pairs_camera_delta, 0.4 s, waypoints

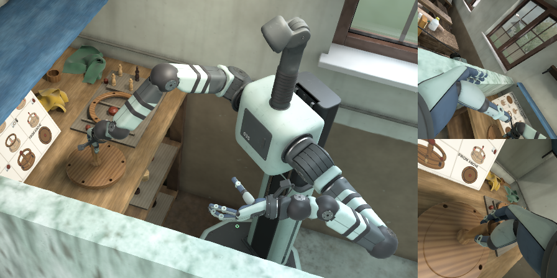R -414 31 1928, -10 69 72, -44 -68 59, 22, tips 12 21 105, 20 55 105, 6 56 106, -8 36 46. L 39 146 1412, -79 -55 28, 62 -68 39, 81, tips 13 10 103, 18 -89 104, 3 -89 105, -11 -90 102. Base. Camera 1553, 9 -69 -72

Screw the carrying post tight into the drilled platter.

R: position x=+3 y=+0 z=-2 rotation rx=-0.2 ry=+2.7 rz=+2.6 grip=+3 thumb thumb_x=+0 thumb_y=-2 thumb_z=+0 index index_x=+0 index_y=+2 index_z=+0 middle middle_x=+0 middle_y=+1 middle_z=+0 ring ring_x=+0 ring_y=+0 ring_z=+0 | L: position x=+1 y=-1 z=+0 rotation rx=-0.1 ry=+0.0 rz=+0.1 | base forward=+0 left=+0 turn_left=+0.0
